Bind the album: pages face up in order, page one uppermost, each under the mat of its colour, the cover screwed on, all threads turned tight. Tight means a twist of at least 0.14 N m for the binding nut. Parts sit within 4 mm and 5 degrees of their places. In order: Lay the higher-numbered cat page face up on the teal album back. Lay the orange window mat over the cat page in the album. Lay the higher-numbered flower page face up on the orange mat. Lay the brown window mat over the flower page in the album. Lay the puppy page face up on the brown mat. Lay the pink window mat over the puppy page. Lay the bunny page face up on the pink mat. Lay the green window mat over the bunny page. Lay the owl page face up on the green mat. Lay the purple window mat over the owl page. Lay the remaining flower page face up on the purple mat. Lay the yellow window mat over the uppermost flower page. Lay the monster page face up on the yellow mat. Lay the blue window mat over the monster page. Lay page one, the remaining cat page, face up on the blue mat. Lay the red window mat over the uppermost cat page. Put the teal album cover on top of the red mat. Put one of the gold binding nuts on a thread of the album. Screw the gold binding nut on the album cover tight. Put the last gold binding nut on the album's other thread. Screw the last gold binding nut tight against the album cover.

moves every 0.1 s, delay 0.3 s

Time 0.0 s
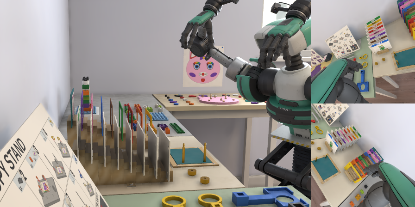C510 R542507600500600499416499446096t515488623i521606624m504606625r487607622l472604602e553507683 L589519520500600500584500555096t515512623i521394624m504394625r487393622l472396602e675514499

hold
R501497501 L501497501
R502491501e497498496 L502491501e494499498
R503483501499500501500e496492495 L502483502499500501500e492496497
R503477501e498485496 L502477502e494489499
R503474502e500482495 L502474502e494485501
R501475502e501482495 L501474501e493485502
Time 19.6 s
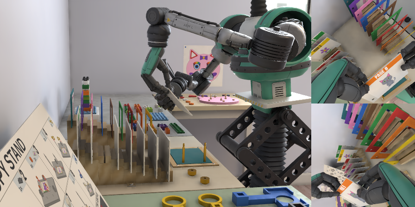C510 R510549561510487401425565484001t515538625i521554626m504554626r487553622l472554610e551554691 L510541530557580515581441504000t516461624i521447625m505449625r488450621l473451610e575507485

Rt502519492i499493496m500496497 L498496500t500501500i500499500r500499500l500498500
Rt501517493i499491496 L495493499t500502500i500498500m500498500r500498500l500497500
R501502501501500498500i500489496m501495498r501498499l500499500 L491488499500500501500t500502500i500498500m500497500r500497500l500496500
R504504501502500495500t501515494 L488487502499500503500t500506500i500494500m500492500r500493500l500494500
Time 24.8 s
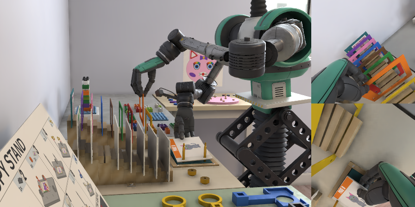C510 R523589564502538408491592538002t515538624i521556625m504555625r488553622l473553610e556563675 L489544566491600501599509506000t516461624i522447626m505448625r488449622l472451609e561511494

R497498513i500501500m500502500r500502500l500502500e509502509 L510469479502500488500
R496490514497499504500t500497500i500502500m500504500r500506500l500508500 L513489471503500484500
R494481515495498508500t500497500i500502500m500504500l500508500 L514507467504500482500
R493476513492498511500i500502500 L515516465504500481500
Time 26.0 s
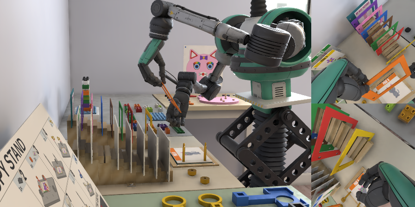C510 R516569576499516401455588515014t515532624i521561625m504562625r488562622l472564610e564559693 L507538534550586513586449503000t516461624i522447626m505448625r488449622l472451609e573505485

R490475494490496515500e495496504
R489476493490496514500e493496502 L500499500
R490478492491497513500e493498498
R492481492492498511500
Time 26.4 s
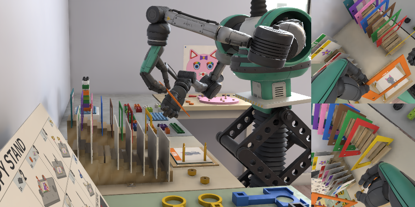C510 R512558573503501400435576499014t515532624i521561625m504562625r488562622l472564610e564558695 L509540530556582514582443503000t516461624i521447626m505448625r488449622l472451609e574506485

R495486494494499508500 L500500500
R497493497
R499498499
R500500500500500500500
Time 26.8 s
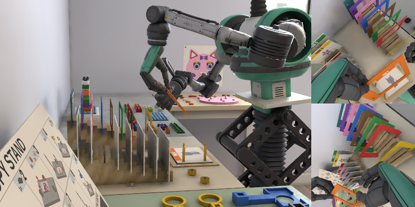C510 R509549570507491401424564489014t515532624i521561625m504562625r488562622l472564610e562558694 L509540530556582513582443503000t516461624i521447626m504448625r488449622l472451609e574506485

hold
R501500499
R503498495
R504497490501501500500
R504496486
R503497484501500500500t500502500i500498500m500497500r500497500l500496500
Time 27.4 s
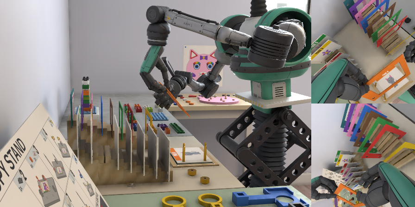C510 R509549570507490401424563488014t515532624i521561625m504562625r488562622l472564610e562558693 L509540530556582513582443503000t516461624i521447626m504448625r488449622l472451609e574506485

R502498486t500504500i500496500m500495500r500494500l500494500
R501499490t500504500i500496500m500495500l500494500
R500499495t500504500i500495500m500495500r500494500l500494500
Rt500504500i500495500m500495500r500494500l500495500
